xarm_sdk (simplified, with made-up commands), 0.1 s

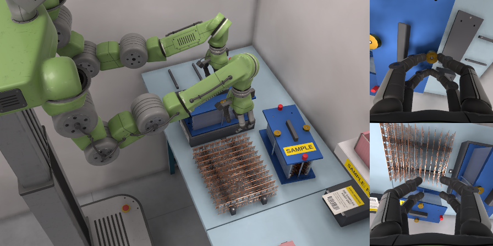R 584 -178 236, 0 0 -100, -17 99 0, 34, tips 18 -25 146, 18 25 146, -18 25 146, -18 -25 146. L 612 81 197, 0 0 -100, -25 97 0, 17, tips 19 17 146, 18 -16 145, -18 -7 146, -18 2 146. Base. Camera 147 -971 1278, 20 62 -76, 94 -33 -3
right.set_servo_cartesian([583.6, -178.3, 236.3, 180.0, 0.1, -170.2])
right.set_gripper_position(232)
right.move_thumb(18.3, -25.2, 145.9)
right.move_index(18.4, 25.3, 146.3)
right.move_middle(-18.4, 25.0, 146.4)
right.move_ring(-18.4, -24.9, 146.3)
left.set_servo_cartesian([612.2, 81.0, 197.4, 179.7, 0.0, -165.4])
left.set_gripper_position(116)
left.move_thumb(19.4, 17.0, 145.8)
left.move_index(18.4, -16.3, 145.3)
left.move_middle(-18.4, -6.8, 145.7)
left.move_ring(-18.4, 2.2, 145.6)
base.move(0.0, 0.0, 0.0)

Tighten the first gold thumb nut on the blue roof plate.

right.set_servo_cartesian([583.4, -178.5, 236.4, 179.9, 0.1, -170.2])
right.set_gripper_position(234)
right.move_thumb(18.2, -25.1, 146.0)
right.move_index(18.4, 25.2, 146.3)
right.move_middle(-18.4, 25.1, 146.4)
right.move_ring(-18.4, -24.2, 146.0)
left.set_servo_cartesian([612.3, 80.8, 198.6, 180.4, -0.3, -164.4])
left.set_gripper_position(20)
left.move_thumb(19.4, 8.0, 142.8)
left.move_index(19.4, -4.3, 141.4)
left.move_middle(-18.4, 6.2, 140.7)
left.move_ring(-18.4, -10.8, 139.6)
base.move(-0.1, 0.0, 0.0)
